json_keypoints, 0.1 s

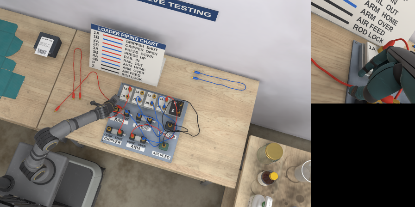R 538 -246 40, 6 16 -99, 92 -39 0, 12, tips 13 22 104, 13 57 106, 5 36 62. Base. Camera 42 -621 1957, 28 7 -96, 30 -95 2
{"arm": {"points": [530.5, -264.6, 158.3, 523.2, -239.7, 40.0, 552.8, -252.2, 39.9], "thumb": [12.5, 21.8, 104.3], "index": [12.7, 56.8, 105.9], "middle": [5.5, 36.3, 62.3]}, "base": [0.0, 0.0, 0.000]}

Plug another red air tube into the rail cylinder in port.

{"arm": {"points": [530.8, -264.0, 156.1, 523.3, -239.2, 37.8, 553.4, -251.9, 37.8], "thumb": [12.0, 21.0, 104.6], "index": [13.5, 57.4, 105.8], "middle": [5.5, 36.4, 62.5]}, "base": [0.0, -0.2, 0.000]}
